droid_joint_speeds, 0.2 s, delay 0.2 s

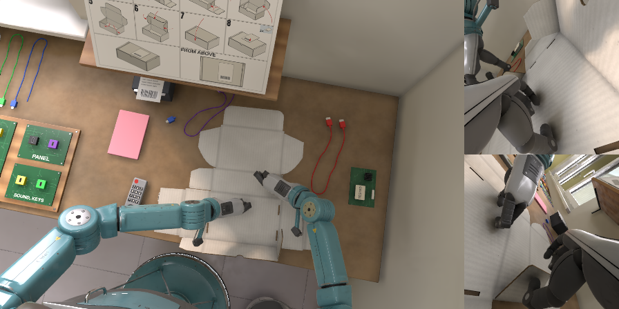R joints 25 50 -32 85 -86 43 103, 504 -295 49, 32 7 -95, 37 91 20, 27, tips 18 18 106, 16 77 107, 6 44 74. L joints 55 -9 -92 63 31 -41 10, 418 -182 -2, 21 6 -98, -28 96 0, 24, tips 14 -19 106, 17 -73 105, 6 -44 72. Torso joints 312. Base. Camera 292 -204 1286, 22 3 -98, 14 -99 0

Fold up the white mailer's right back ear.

[0.03, -0.14, -0.23, 0.06, -0.70, -0.17, 0.48, 0.70, 0.000, 0.000, 0.000, 0.000, 0.000, 0.000, 0.000, 0.000, 0.000, 0.00, 0.00, 0.00, 0.01, -0.01, 0.00, 0.01, 0.72, 0.000, 0.000, 0.000, 0.000, 0.000, 0.000, 0.000, 0.000, 0.000, 0.000, 0.000, 0.000, 0.00]
